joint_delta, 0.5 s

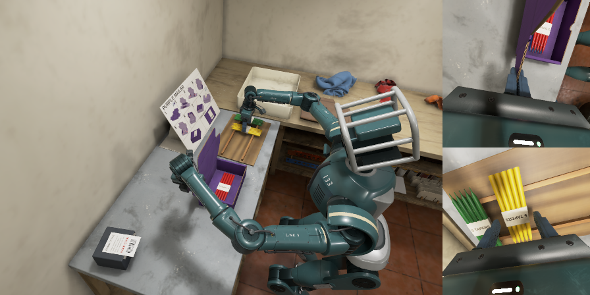R joints 88 61 -84 76 -92 94 20, 513 -432 834, 0 0 -100, 9 100 0, 70. L joints 97 27 -78 57 -77 97 -57, 588 156 946, -3 -32 -95, -100 2 2, 2. Torso joints 250. Base. Camera 297 771 1803, 21 -70 -69, -95 -31 3

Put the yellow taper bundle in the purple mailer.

R477501496501495473496500 L500500500499500500500498 B500500500
